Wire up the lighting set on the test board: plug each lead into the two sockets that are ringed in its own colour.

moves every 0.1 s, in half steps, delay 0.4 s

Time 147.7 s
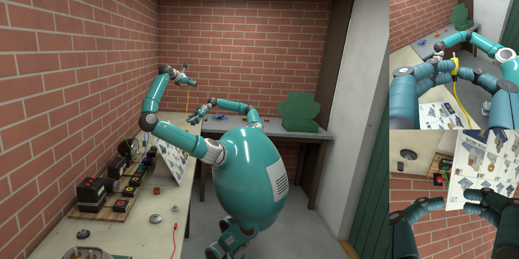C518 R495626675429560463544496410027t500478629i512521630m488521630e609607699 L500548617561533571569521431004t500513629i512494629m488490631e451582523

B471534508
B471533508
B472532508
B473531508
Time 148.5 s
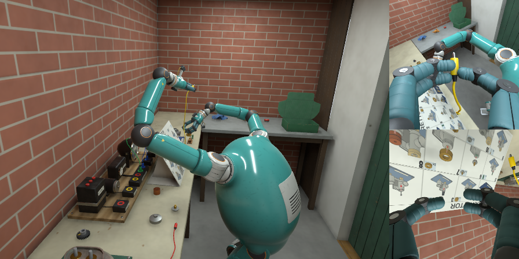C518 R490626631431560459548496412027t500478629i512521630m488521630e602607661 L498548573558533575573521434004t500513629i512494629m488490631e454582478

B480524506
B481522506
B483520505
B484518504
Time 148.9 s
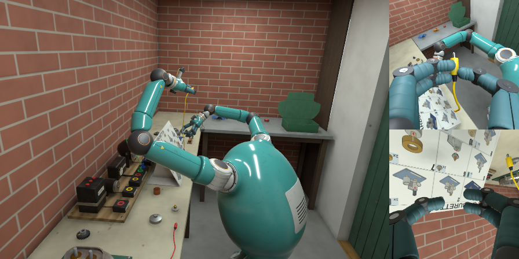C518 R489626614432560458550496413027t500478629i512521630m488521630e601607646 L498548556556533576574521436004t500513629i512494629m488490631e455582460

B486517504
B487515504
B489514503
B490512503
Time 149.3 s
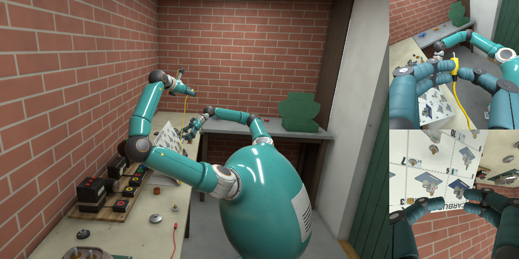C518 R488626601432560457551496414027t500478629i512521630m488521630e599607635 L498548544555533576575521437004t500513629i512494629m488490631e457582446

B492510502
B493507502
B495505501
B497504501
